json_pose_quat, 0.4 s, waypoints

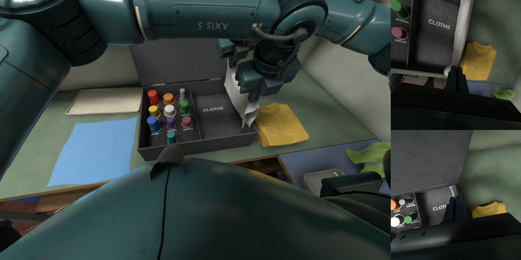R 551 -206 191, 39 -17 -91, 2 -98 19, 2. L 371 -210 195, 26 -17 -95, 1 -98 18, 2. Base. Head -8 55. Camera 101 -10 460, 57 -8 -82, -14 -99 0
{"right": {"position": [0.551, -0.206, 0.191], "rotation": [0.091, 0.976, 0.031, 0.197], "gripper": 0.002}, "left": {"position": [0.371, -0.210, 0.195], "rotation": [0.090, 0.987, 0.017, 0.129], "gripper": 0.002}, "base": [0.000, 0.000, 0.000], "head": [-0.141, 0.959]}

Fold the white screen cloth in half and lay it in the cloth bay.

{"right": {"position": [0.551, -0.222, 0.161], "rotation": [0.094, 0.977, 0.032, 0.191], "gripper": 0.005}, "left": {"position": [0.371, -0.226, 0.165], "rotation": [0.094, 0.988, 0.018, 0.119], "gripper": 0.005}, "head": [-0.143, 0.957]}
